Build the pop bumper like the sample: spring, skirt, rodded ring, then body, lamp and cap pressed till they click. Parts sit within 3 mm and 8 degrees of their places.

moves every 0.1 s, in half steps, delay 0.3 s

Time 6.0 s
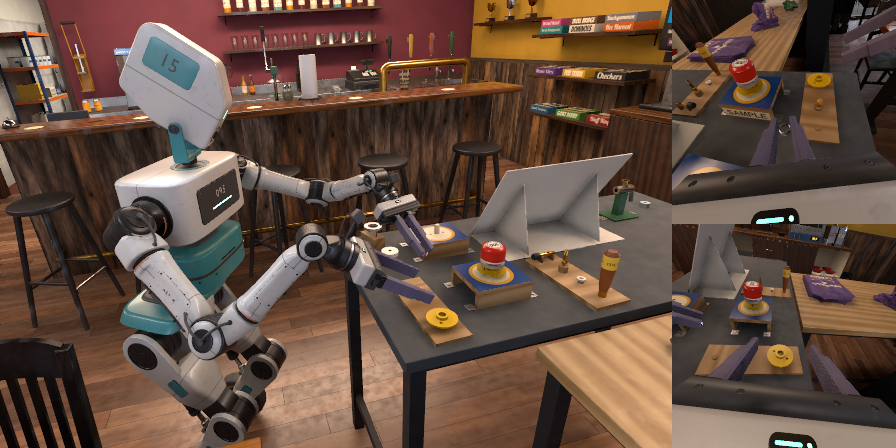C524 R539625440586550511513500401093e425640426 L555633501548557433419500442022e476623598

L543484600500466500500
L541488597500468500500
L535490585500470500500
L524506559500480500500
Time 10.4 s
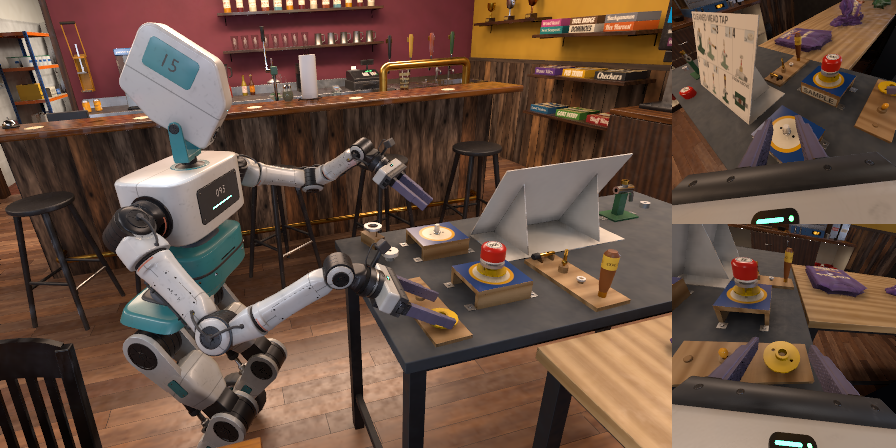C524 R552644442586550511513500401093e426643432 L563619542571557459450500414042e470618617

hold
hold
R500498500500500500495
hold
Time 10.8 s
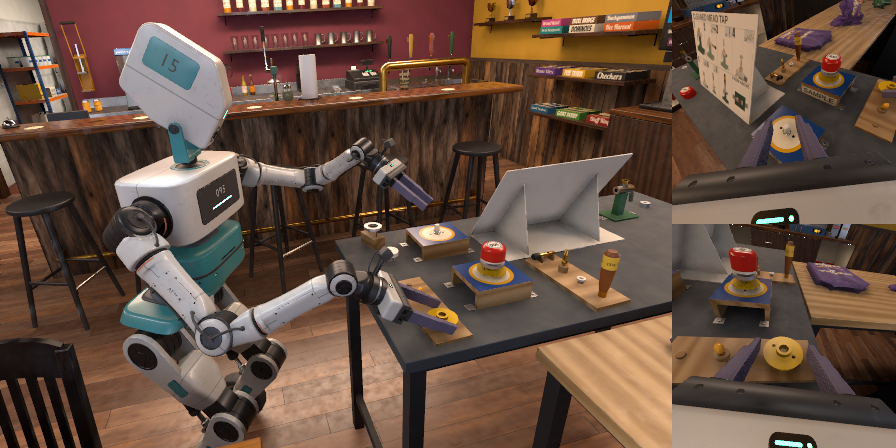C524 R553648443586550511513500401085e426644432 L563619542571557459450500414042e470618617

R500498500500500500495
hold
R500500500500500500495
hold
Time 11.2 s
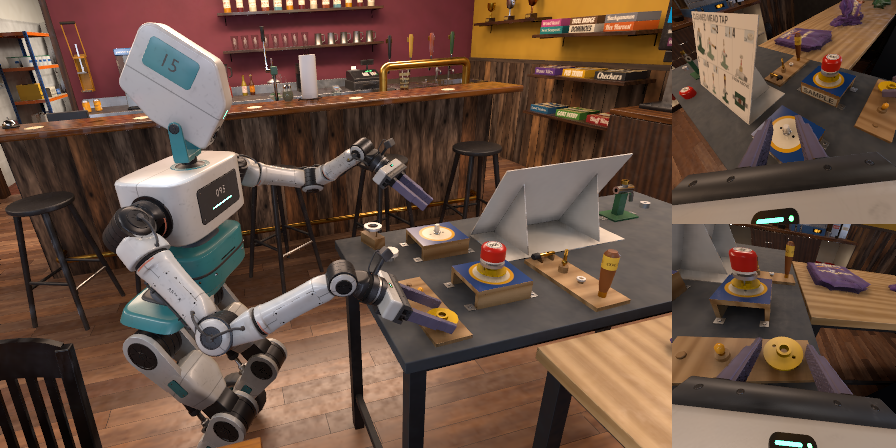C524 R553648443586550511513500401075e426644432 L563619542571557459450500414042e470618617

R500500500500500500495
hold
hold
hold
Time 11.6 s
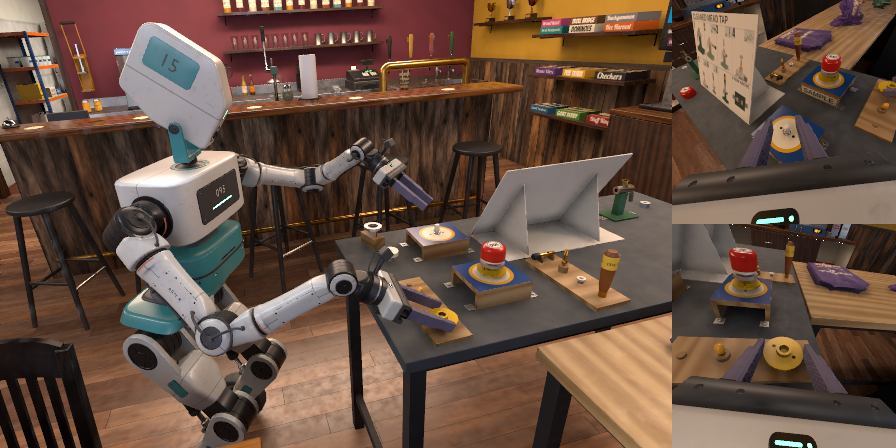C524 R553648443586550511513500401071e426643432 L563619542571557459450500414042e470618617

R500484498 L487488508500500500505
R496464499e509492503 L472476517500500500513
R482440503 L456460526
R467428508 L441452532500500500521
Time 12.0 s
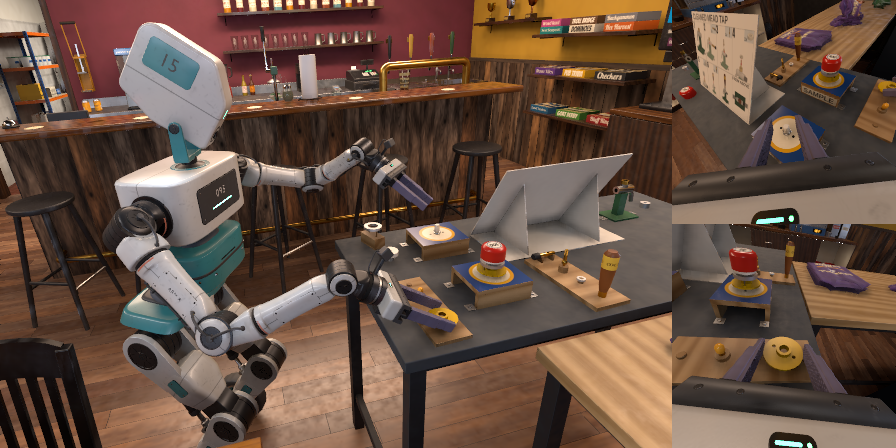C524 R553645442586550511513500401071e427643432 L561617543571557459450500414042e470618617

R456418505 L427448539
R450412506500498500500 L422452544500500502510
R449412509 L423462546
R449412509 L426472541500500502504
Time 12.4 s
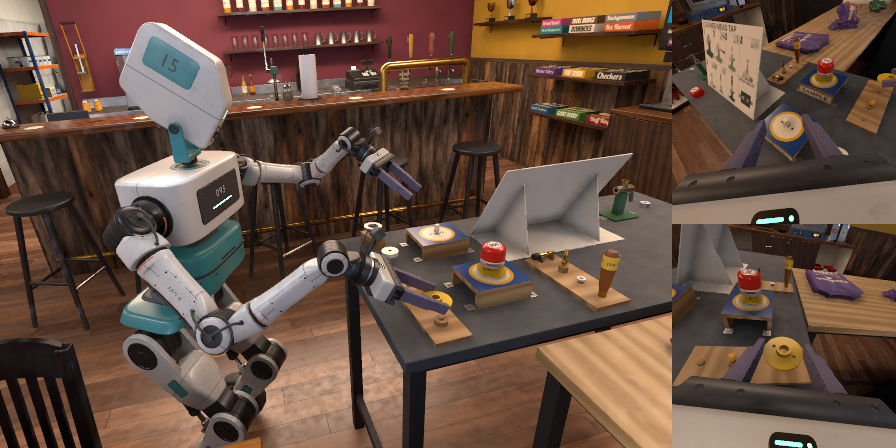C524 R547631444586550511513500401071e427641430 L549608550571557459450501414067e465613626

R449412509500498502500e518470489 L444492530
R449412509e521468490 L467510518
R447414509500496500500e520462488 L487512506
R444416507e518456485
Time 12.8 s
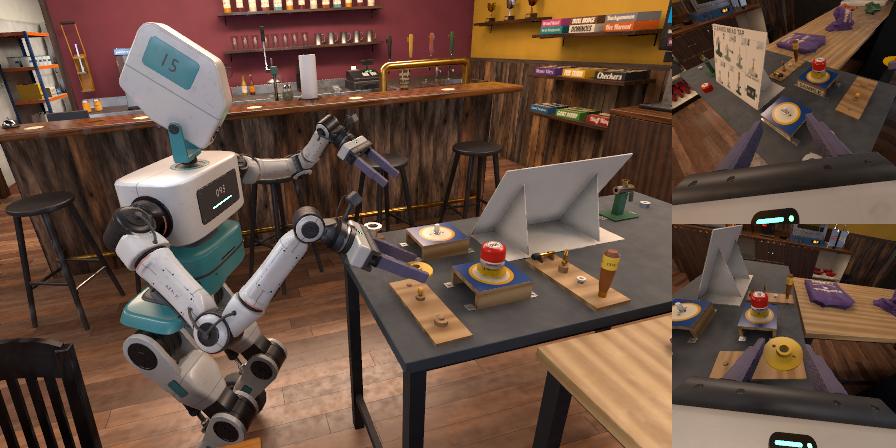C524 R535612445586550512514500401071e430635426 L534602559571557459450501413081e455609637

R444416507e510440464 L500500500
R445416509e503426447
R447422509500498500500e497426448
R451432508e498436464
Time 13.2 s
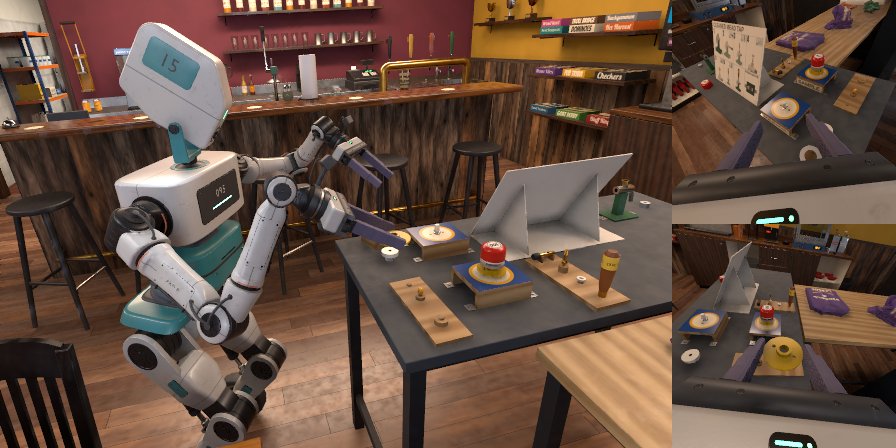C524 R523593448586550513515500401071e433625421 L533604559571558459450500413081e453608639

R465458506502496502500e493456473
R478486504e491482481
R490500500
hold
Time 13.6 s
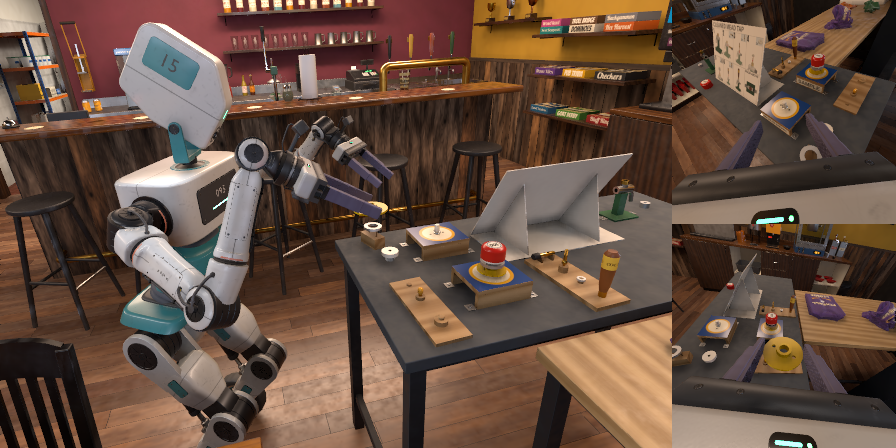C524 R513579449585550514517500401071e432611412 L533604560571558459450500413081e453608639

hold
hold
B501500497
B504500490
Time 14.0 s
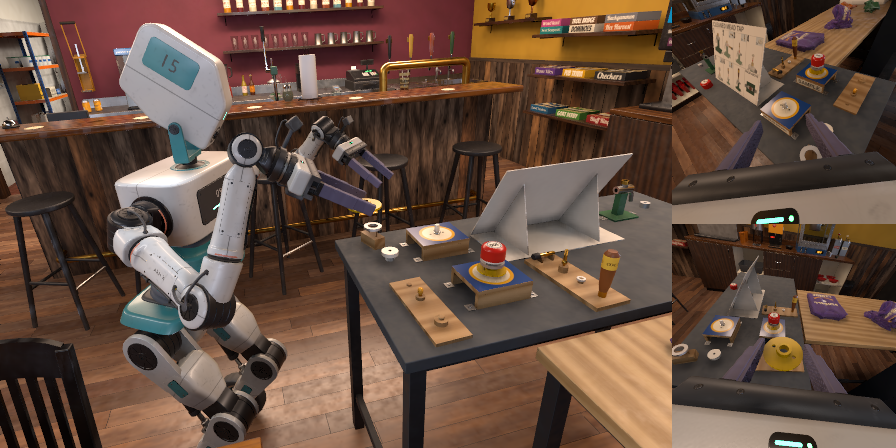C524 R511579449585550515517500401071e431611411 L533604559571558459450500413081e453608639

B509500479
L502502498 B514500468
L502502498500502500500 B518499458
R500500498 L502500498 B521499449
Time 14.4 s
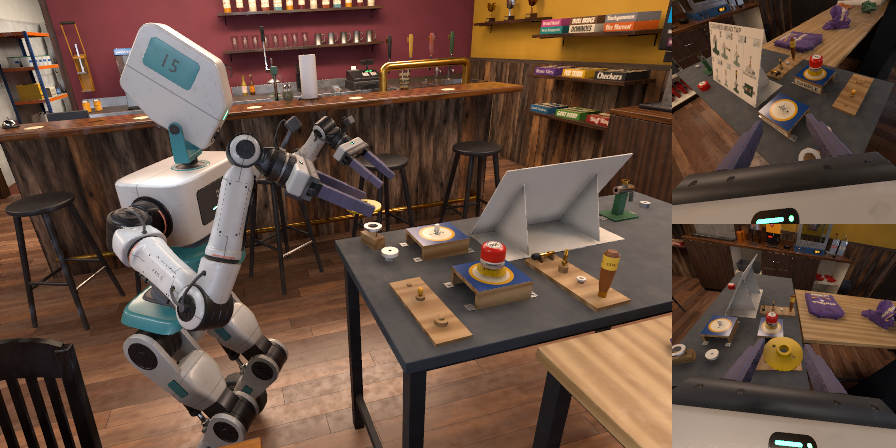C524 R510578445586550512514500401071e430611409 L535604554569558457447500415081e458608636

B524499441
R500500498 L499500496 B527498434
B530498429
R499502496500502500500 B532498426
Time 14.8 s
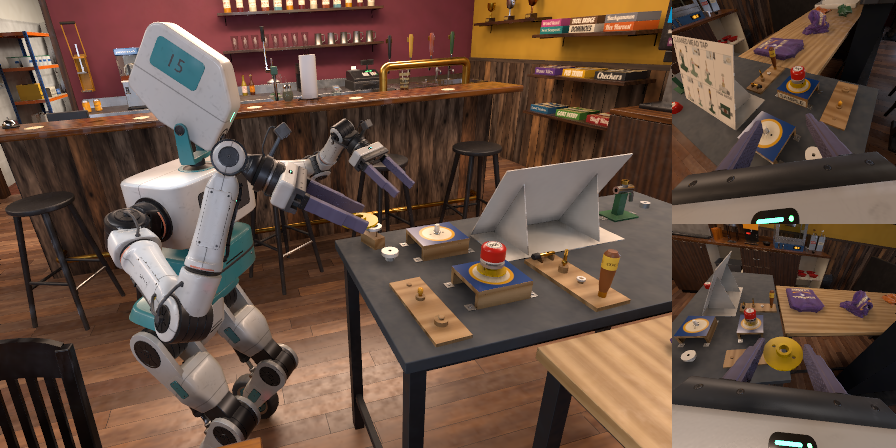C524 R505578423587550499499500400071e420611400 L547604527562558446434500425081e483609620

B532498424
R498500500 B532497423
B531497424
B530498426
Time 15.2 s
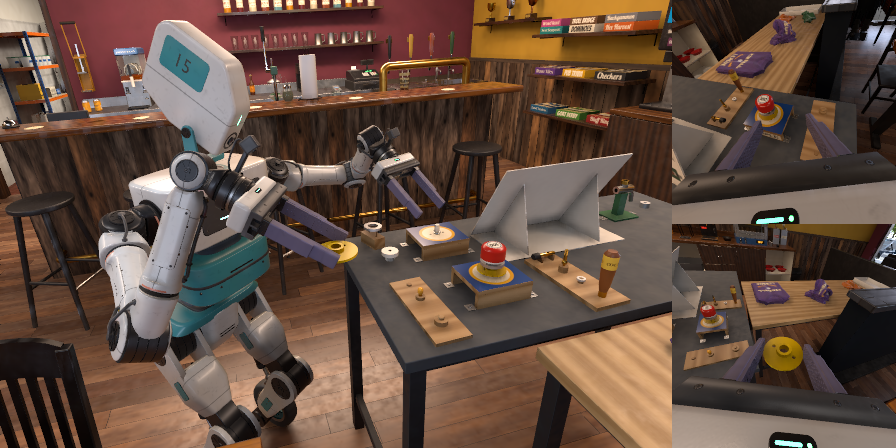C524 R490579388583550476473500404071e404611389 L556604478546558432417500444081e515609589

B529499431
B527499437
R502500500 B523498444
B519499452
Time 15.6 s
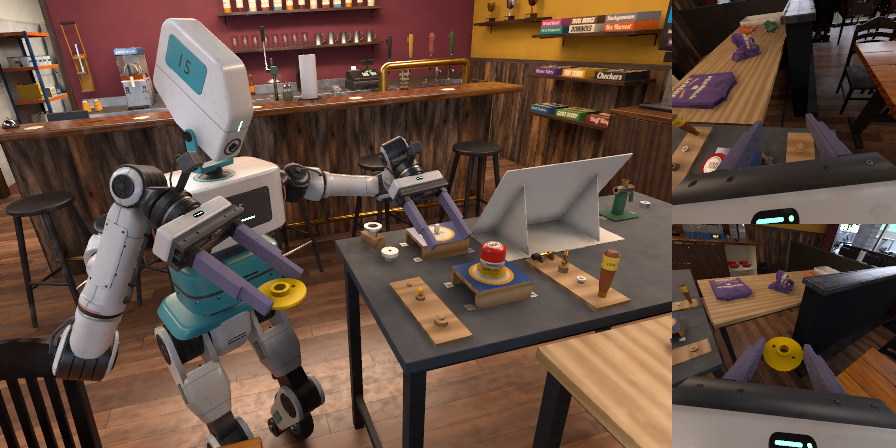C524 R472579364577550461454500411071e385611382 L555604440532558425408500461081e539609551

R500498502 L500498502 B516499461
L503500504 B512500472
R502500502 B507500483
L501498504 B502500493
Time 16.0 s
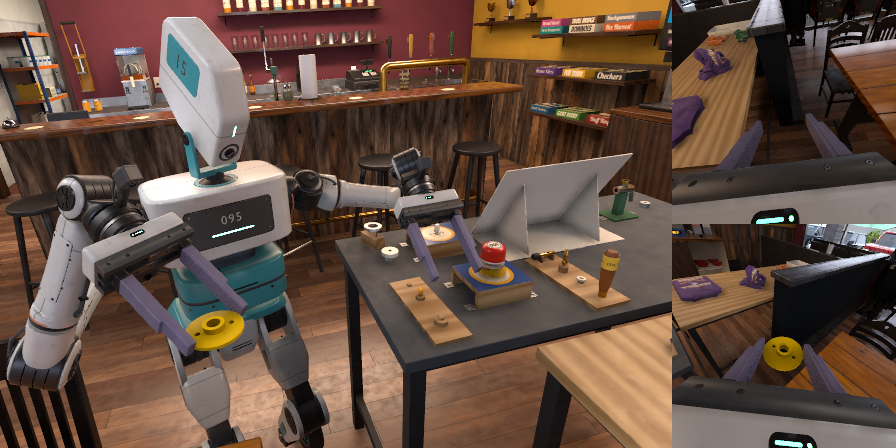C524 R455579349570550449441500419071e372611379 L549604411520558421403500476081e550609524

B497500495
B491500490
B484500481
B477501473
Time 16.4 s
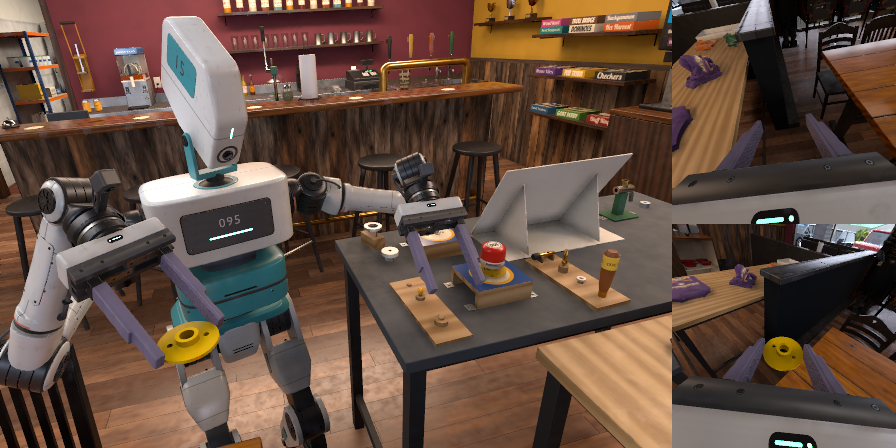C524 R451579347568550447438500421071e369611380 L547604405517558420402500479081e551608518

L498500500 B471501465
L498500500 B466501459
R498500500 B460502452
L498498500 B455503446
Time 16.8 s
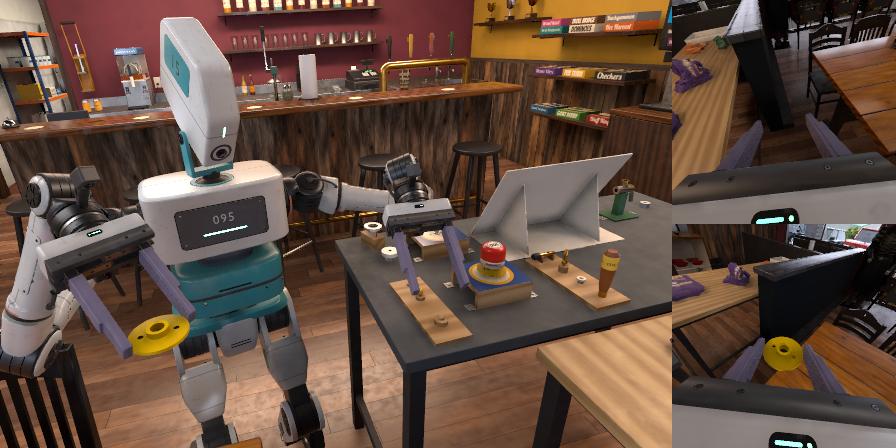C524 R432579354563550441431500427071e356611392 L533604404509558419401500489081e549609516

R498498502 B450503440
B445503435
L498498500 B442503431
R498498502 B439504427
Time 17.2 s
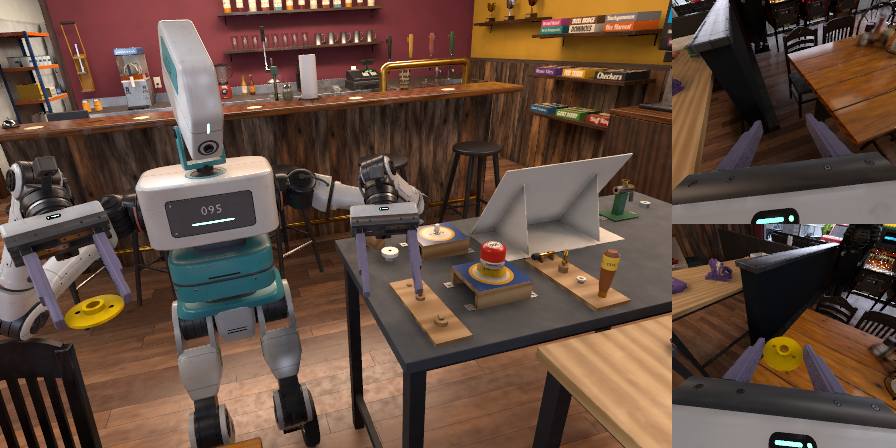C524 R400579373552550431420500440071e333611422 L507604404495558419400500506081e543609512

L500500500 B436505424
B434505421
B433505419
L500500500 B432505419
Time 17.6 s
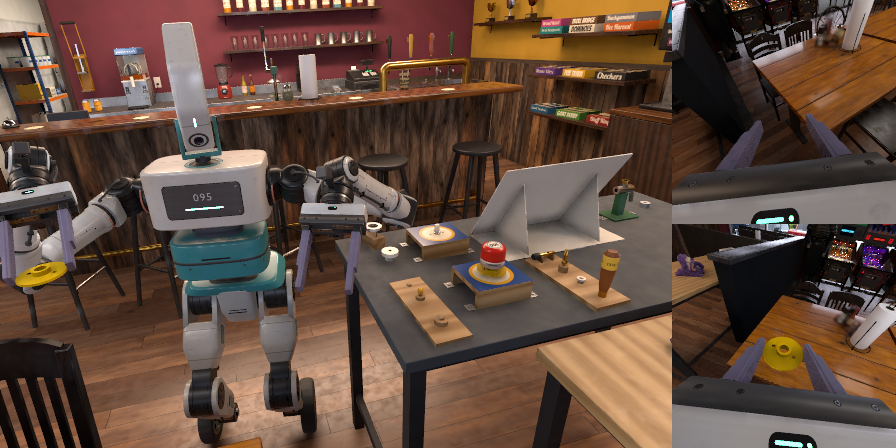C524 R367579401537550422410500457071e309611467 L478604410479558421403500525081e534609508

B431505419
B432505419
B434505420
B435505422
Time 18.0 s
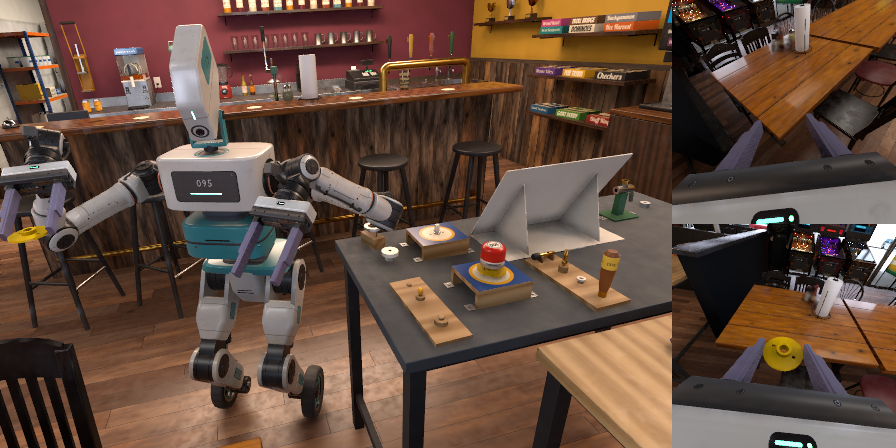C524 R335579445517550415402500481071e295611524 L445604426460558429413500549081e523609507

B437505425
B440504429
B444503434
B449503438
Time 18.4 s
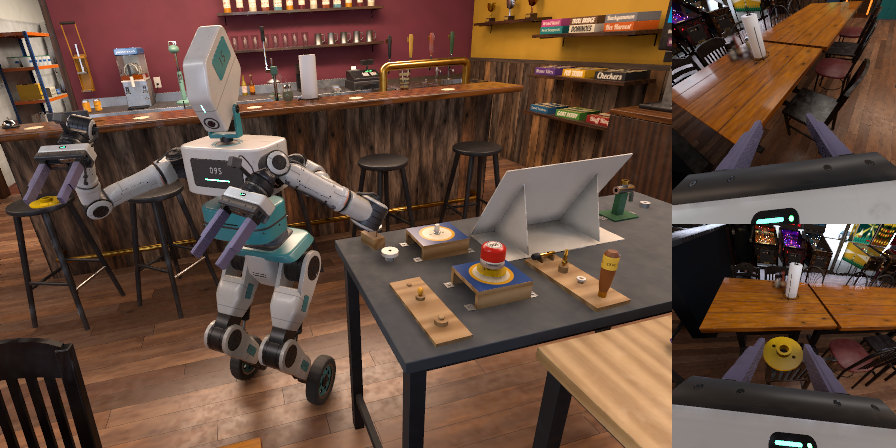C524 R315579493496550413400500505071e295611579 L418604448444558440427500568081e513609508

B453503443
L502502498 B458502449
R502500498 B463501456
L502500498 B469501463
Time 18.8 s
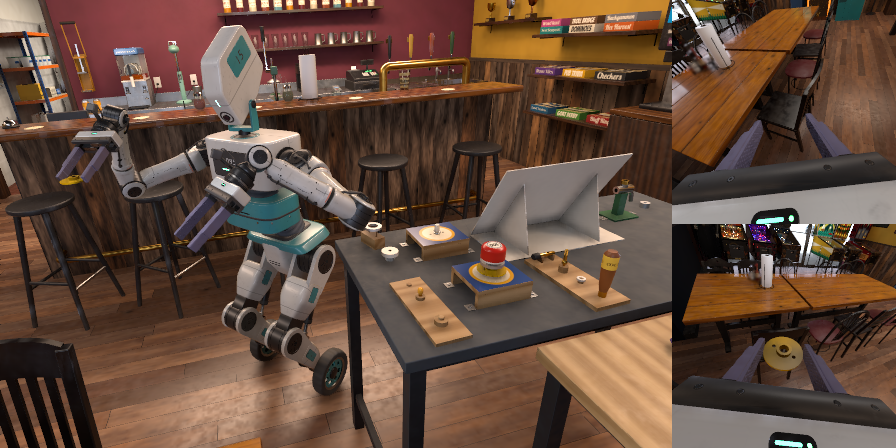C524 R308579534479550416403500524071e305611622 L400604470434558452441500581081e505609511

B475501470
B481500478
R499502496 B488500485
L502500500 B494500493
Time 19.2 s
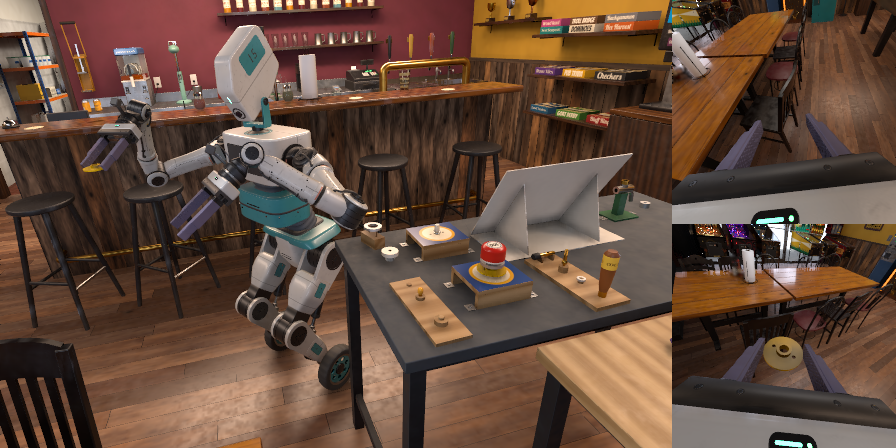C524 R308578560469550419407500536071e316611648 L392604485429558460451500587081e501609513

R499500496500498500500 L502502498 B496500504
B490500518
B480499533
R506498501 L506498501 B471499547
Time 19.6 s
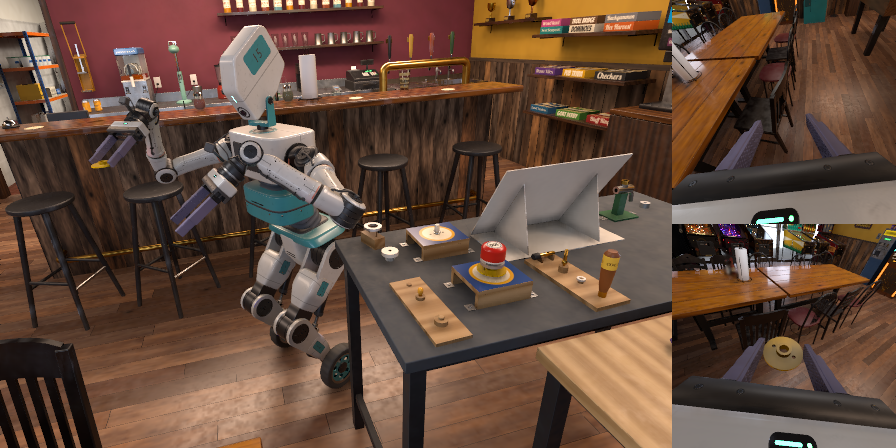C524 R310579564469550419407500536071e319611653 L393604489428558461453500588081e502608515

L506498501500498500500 B465498558
R504500497 B461498565
L500498502 B458497569
B458497569
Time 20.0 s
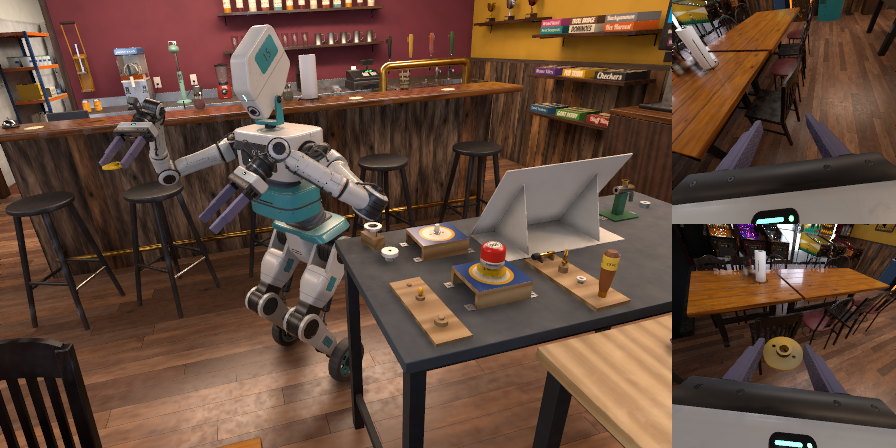C524 R328579556479550416403500524071e326611644 L420604492434558452441500581081e526608532

B461498566
B466498558
L498502498500500500500 B472498547
R496500501 B480499534
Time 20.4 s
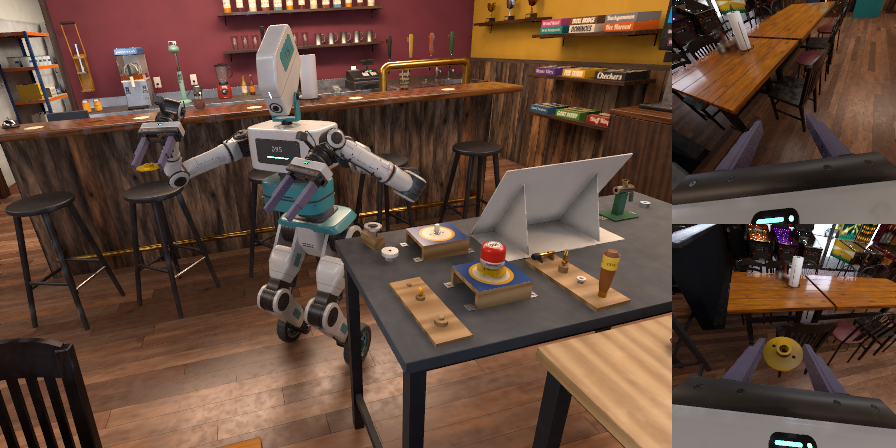C524 R360579548497550413400500504071e339611634 L463603505445558439426500567081e558608566

L498502498 B489500519
R498502498 L497504496 B497500508
R496502499 L495502497 B501500508
B501500517
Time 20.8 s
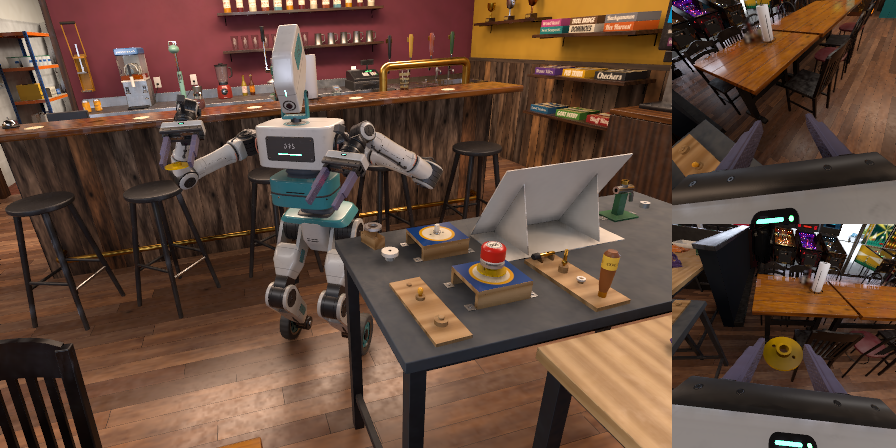C524 R377578546507550413400500492071e346611629 L485604515452557433419500558081e572608586

R502500500 L502500500 B500500528
L504500501 B499500538
R502500500 B499500547
B499500555
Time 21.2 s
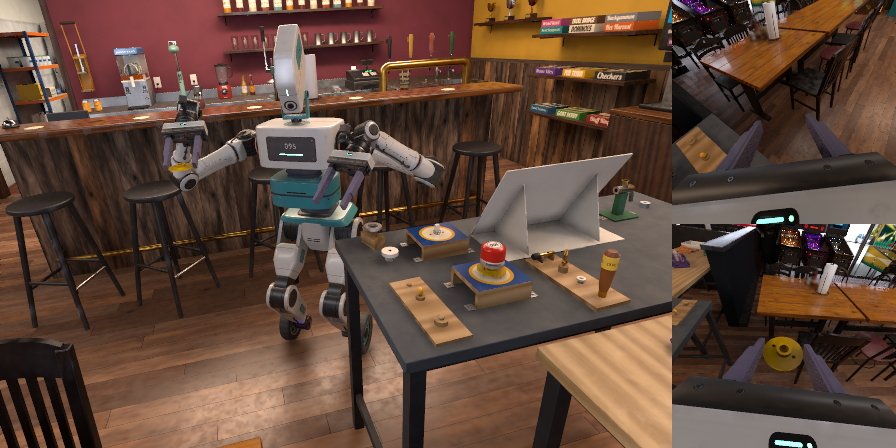C524 R383579542511550414401500487071e348611623 L492604515456558431416500554081e575609591

L502500502 B499500562
R502500500 B499500567
B499500572
B499500576
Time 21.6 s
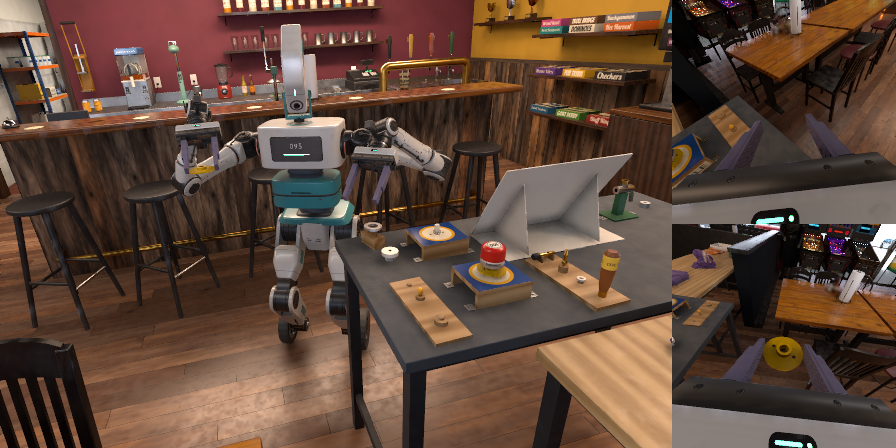C524 R409579529527550418405500469071e358611605 L521604524470558424407500537081e587608612

B499500578
B499500579
B499500578
B499500576
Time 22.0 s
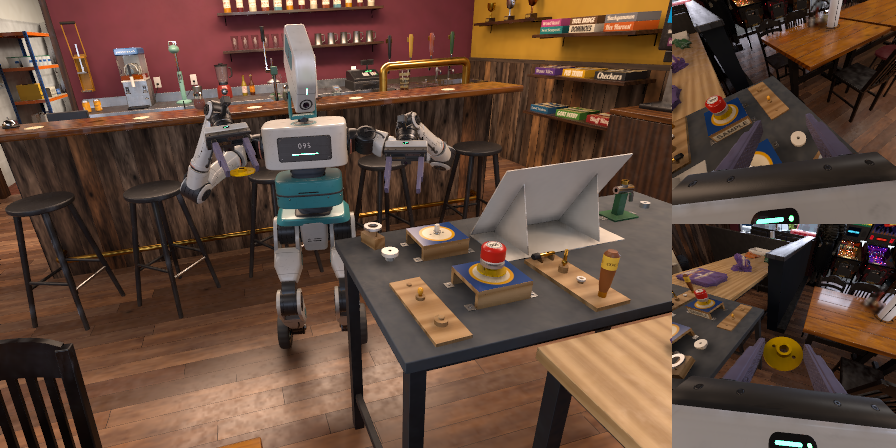C524 R439579521543550425413500450071e376611583 L550604540486558419402500517081e597608642

B499500573
B499500569
B499500564
B500500557
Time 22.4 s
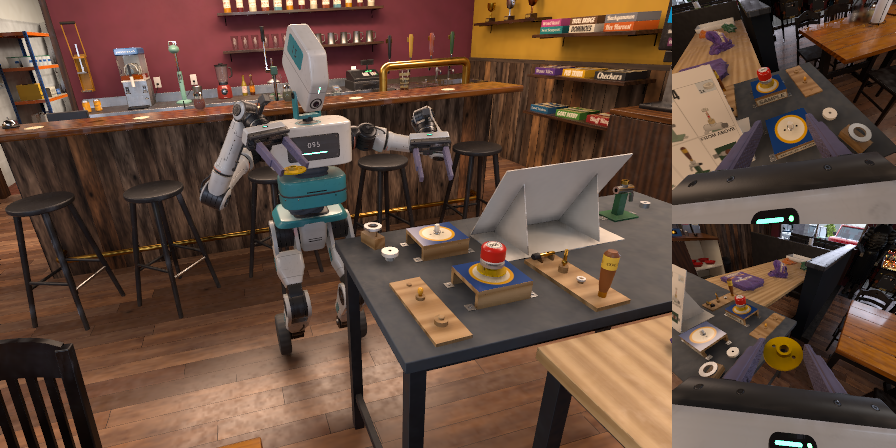C524 R475579520560550437428500431071e399611566 L578604564505558418400500494081e600608675

B500500550
L500500498 B499500541
R498500500 B499500532
B500500522
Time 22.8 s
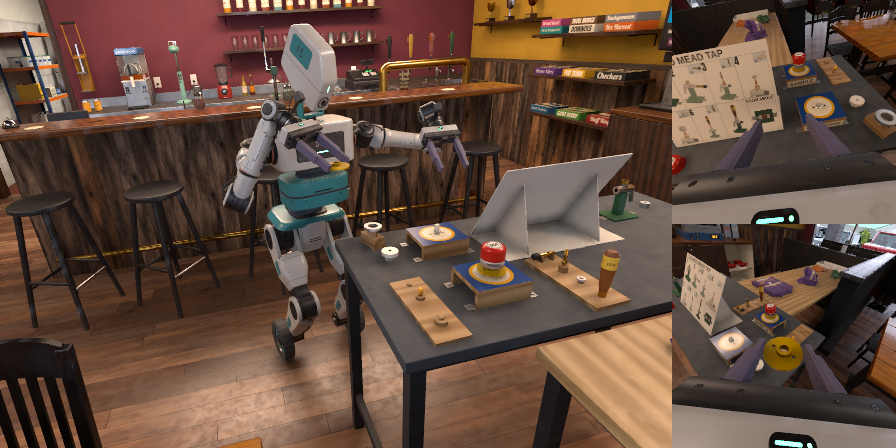C524 R504579526571550450442500418071e419611556 L597604589521558421403500475081e597608700

R498500498 L500500498 B500500512
R498500498 L499500496
hold
hold
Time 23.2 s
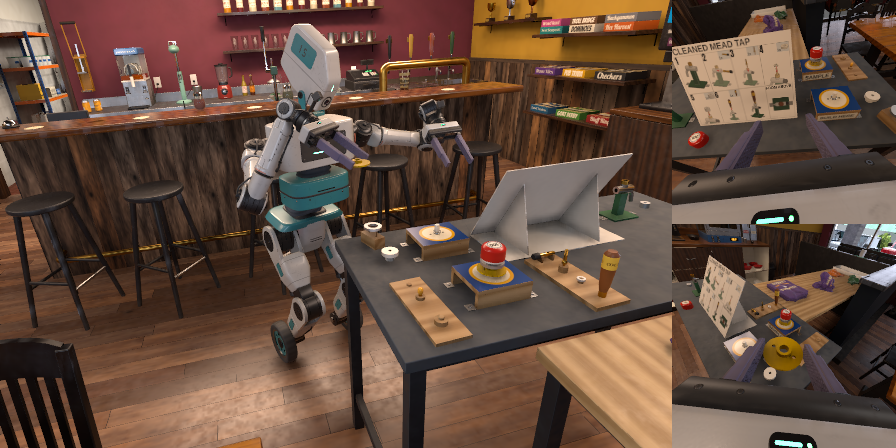C524 R512579529574550454447500415071e427611553 L601604597525558422405500469081e595608709

hold
R500500500
hold
hold
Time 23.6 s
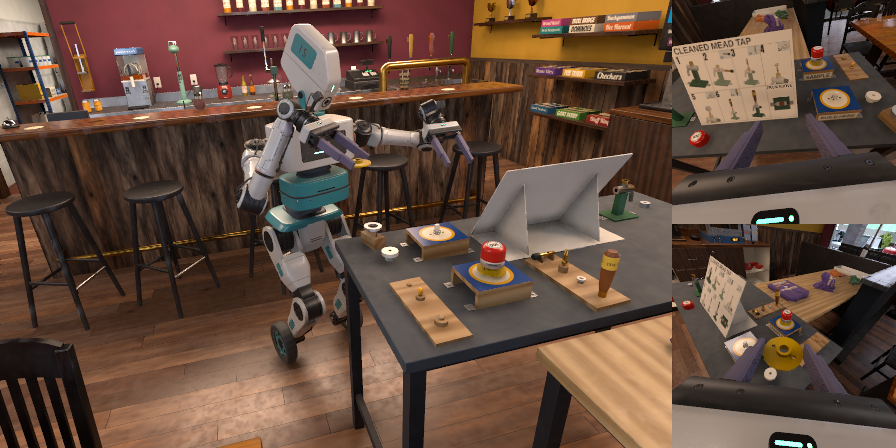C524 R512579529574550454447500415071e427611553 L601604596525558422405500469081e595608709

R514508502500502500500
R529518505500504500500
R548532508500508500500
R563542510500510500500
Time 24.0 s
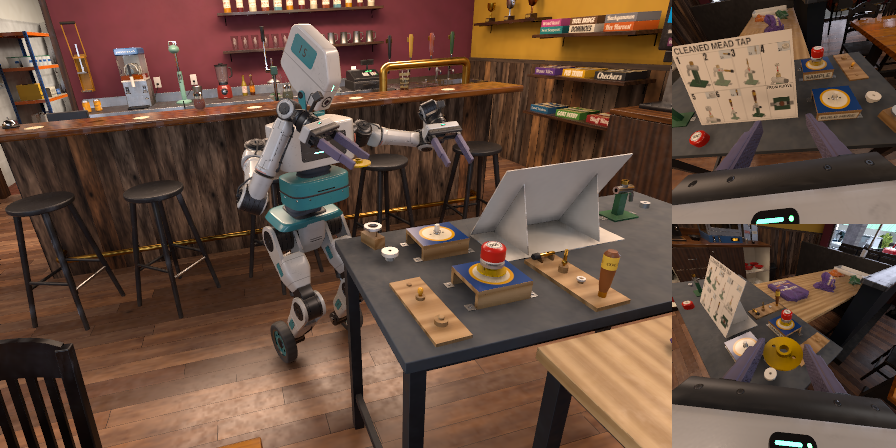C524 R514580529573550454446500416071e427611554 L601604596525558422405500469081e595608709

R575548510500510500500
R579552511500512500500e543510513
R579556513500512500500e534504510
R575556514500512500500e535508512
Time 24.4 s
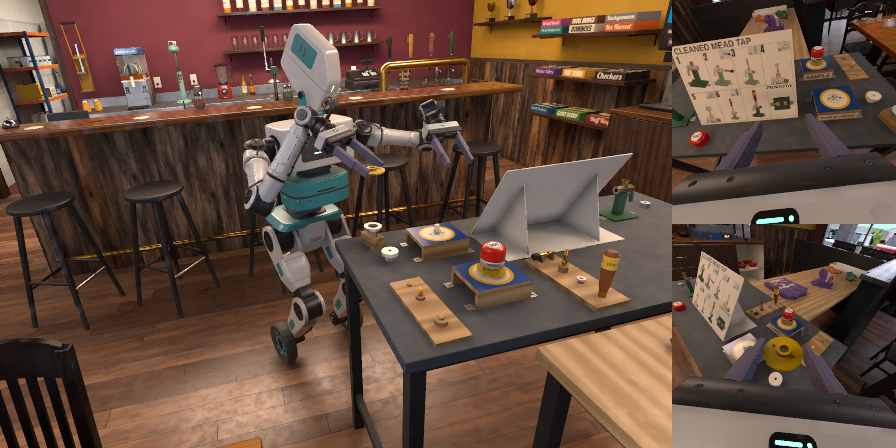C524 R526588530570550449441500419071e435614556 L601604596525558422405500469081e595608709

R575560512500510498500e532500511
R575564512500510500500e530490507
R571564512500510500500e529478505
R569566513500510500500e531470505
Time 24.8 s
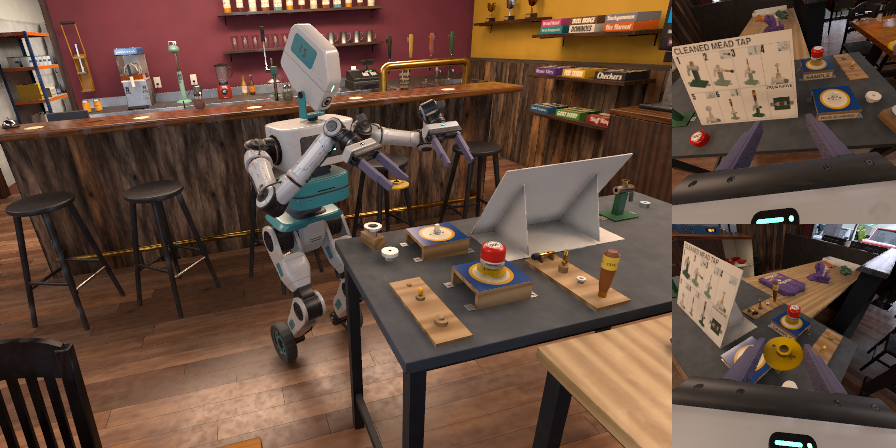C524 R545603533564550442433500426071e443615558 L601604596526558422405500469081e595608709

R567568511500510500500e536468508
R566570509500510500500e539468512
R563566510502508500500e543470517
R552558509502508500500e540476520
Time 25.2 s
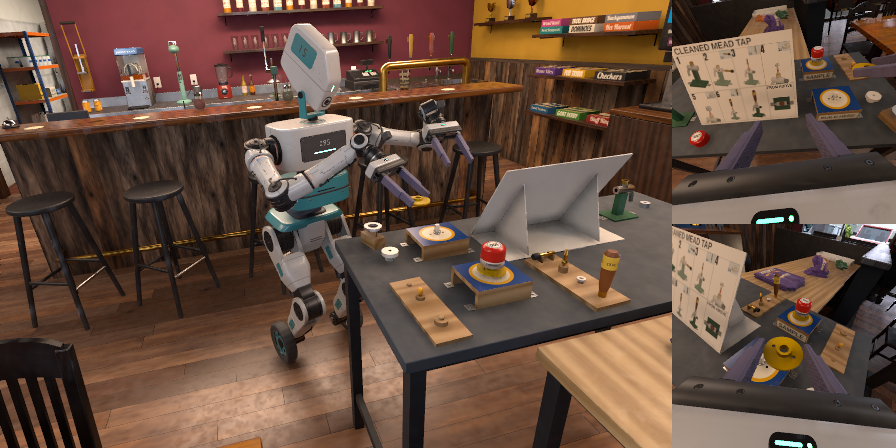C524 R559616535560550437428499431071e451609560 L601604596526558422405500469081e595608709

R533548504e529478513
R516538501e511486504
R504522499e502494500
hold
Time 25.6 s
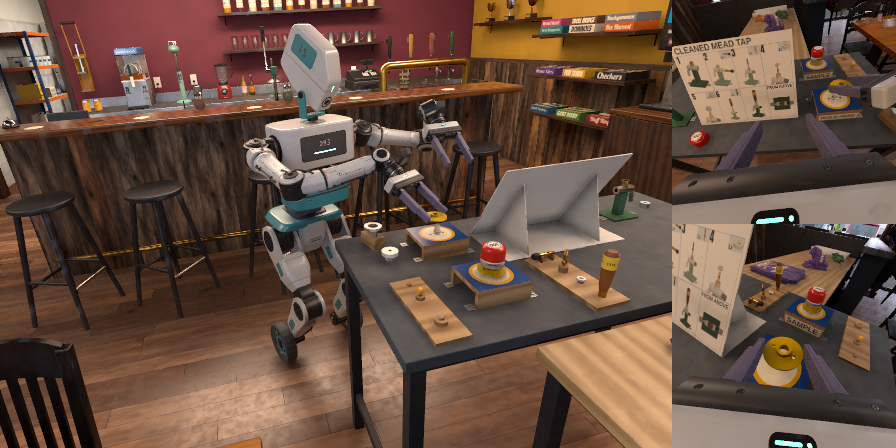C524 R570629537556550434424500435071e460603563 L601604596525558422405500469081e595608709

R498500500500500500500
hold
R500500500
hold
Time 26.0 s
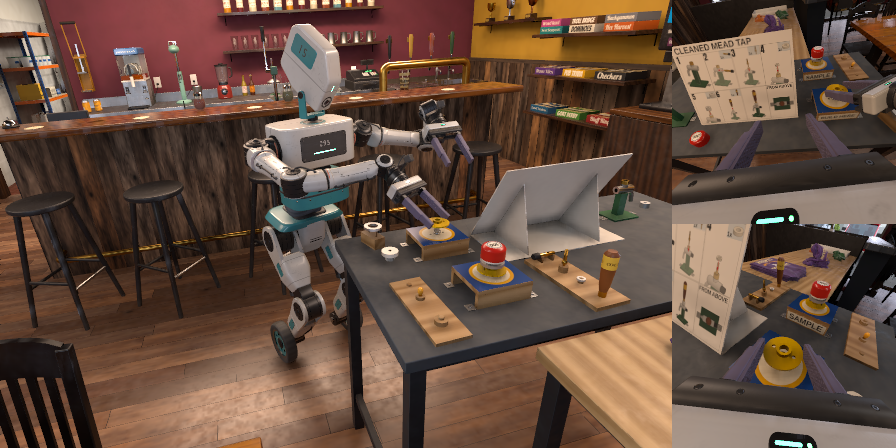C524 R571631537556550434424500435071e460603563 L601604596525558422405500469081e595609709

R500502502e502490500
R500508502e500484498
R500512500e500488498
R500516498
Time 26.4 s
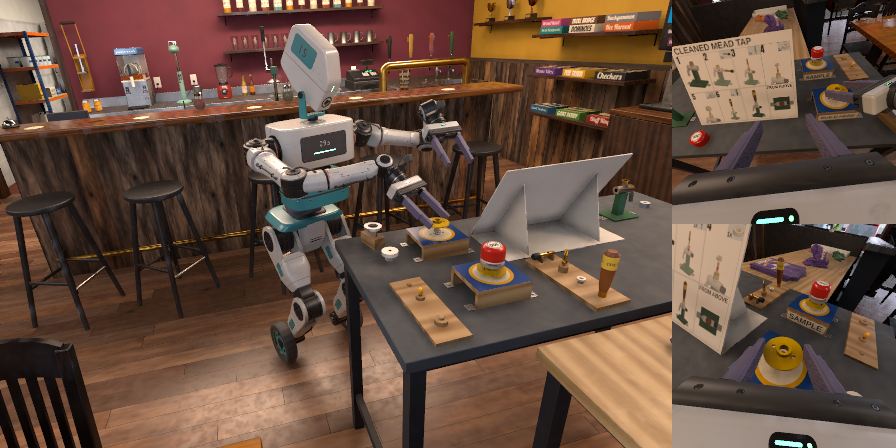C524 R571632537556550434424500435071e460602563 L601604596525558422405500469081e595608709

R500520500
R500520500
R500516500500500500521e504496501
R500510500e502490500
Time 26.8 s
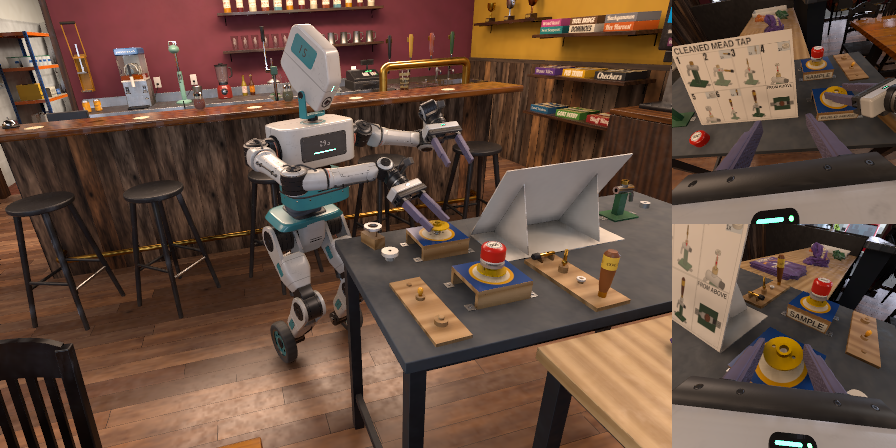C524 R571635537556550434424500435071e460602563 L601604596525558422405500469081e595609709

hold
hold
hold
hold
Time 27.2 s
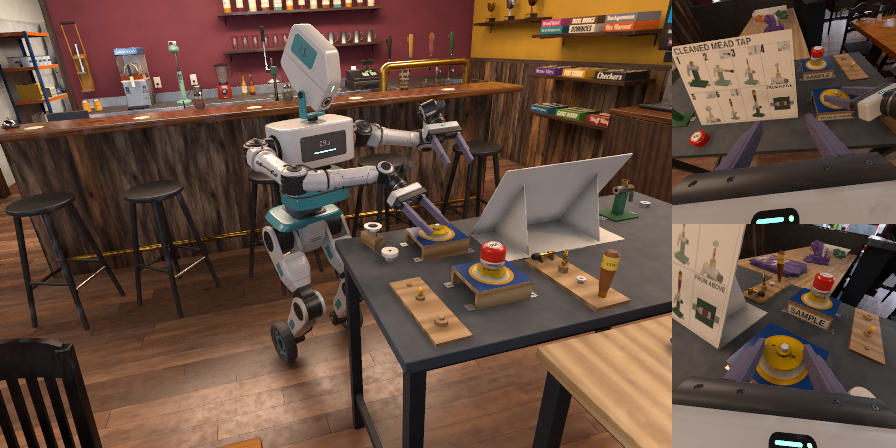C524 R571638537556550434424500435083e460601563 L601604596525558422405500469081e595609709

hold
hold
R497484505
R489466508
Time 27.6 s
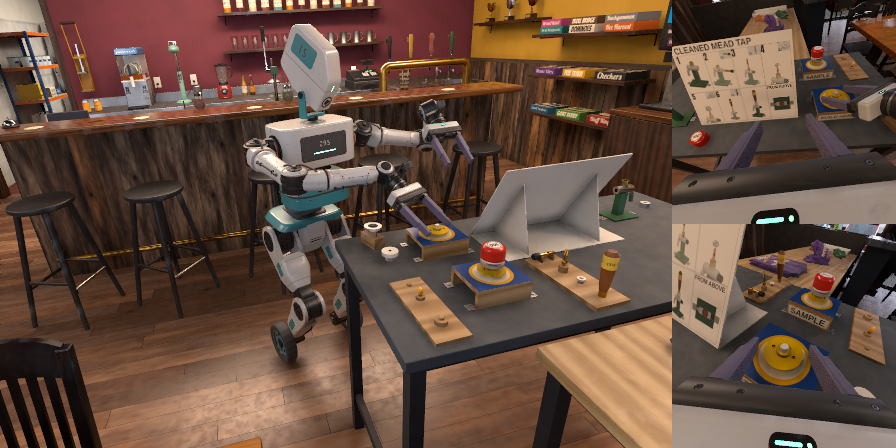C524 R571637537556550434424500435092e460601563 L601604596525558422405500469081e595609709

R472450513500502500500
R452448518500504502496
R427462523503508504500
R406480522505512503495
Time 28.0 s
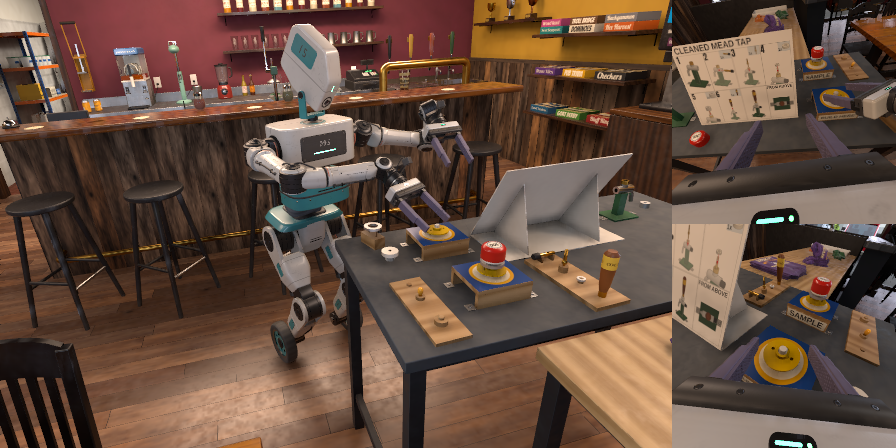C524 R568631538556550434424500436092e458598562 L601604596525558422405500469081e595609709

R398494521505512503500
R396500522505512503500
R396506522505512503496
R398514521505512505500e448496482
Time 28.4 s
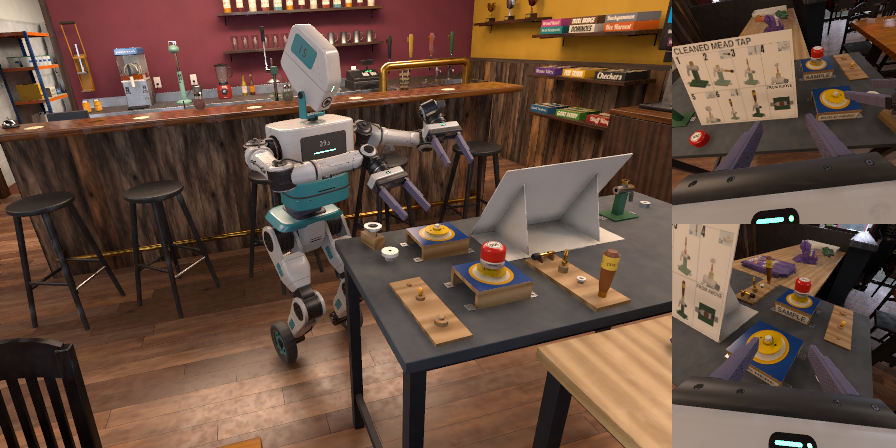C524 R549625544550553432419500441087e448595557 L601604596525558422405500469081e595609709

R406522520505512505497e457480487
R418526516505512503500e462468490 Le500500502
R451536508e475474494
R482538499e492492499
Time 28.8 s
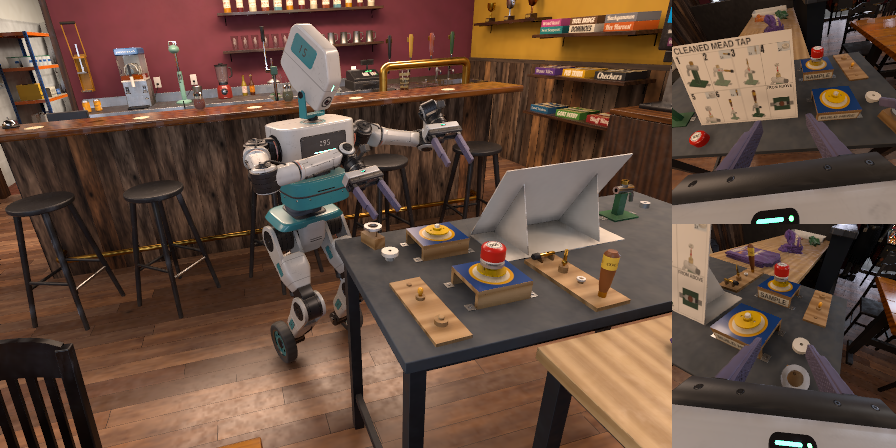C524 R528627549544556430415500447080e437593553 L601604596525558422405500469081e595608709

R497524496e500502500
R500508500e502506500
Re504502501
hold
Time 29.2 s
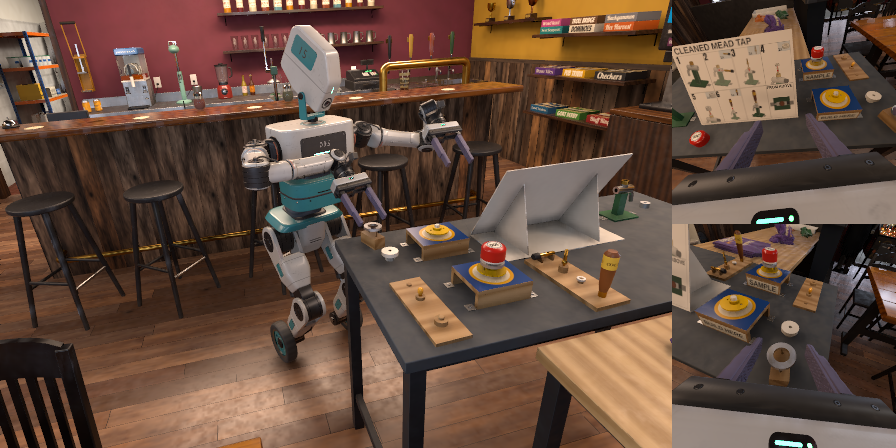C524 R521634549541557429413500450080e433591552 L601604596525558422405500469081e595609709

R500502498500500502496
R500510498
R501520496500500500494
R503526495500500500495
